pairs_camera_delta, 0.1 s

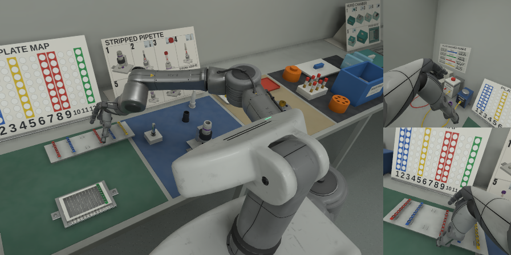R -336 7 1040, -45 80 39, -51 -59 62, 64, tips 10 -4 134, 17 106 135, 7 47 80, -11 43 71. L -462 3 494, -35 -3 94, 90 25 34, 104, tips 9 10 133, 25 -112 135, 6 -113 135, -11 -113 131. Base. Camera 765, 11 -75 -65

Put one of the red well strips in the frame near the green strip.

R: position x=-1 y=+3 z=+2 grip=+1 thumb thumb_x=+0 thumb_y=-1 thumb_z=+0 index index_x=+0 index_y=+1 index_z=+0 middle middle_x=+0 middle_y=+0 middle_z=+0 ring ring_x=+0 ring_y=+0 ring_z=+0 | L: position x=+0 y=+0 z=+0 | base forward=+0 left=+0 turn_left=+0.0
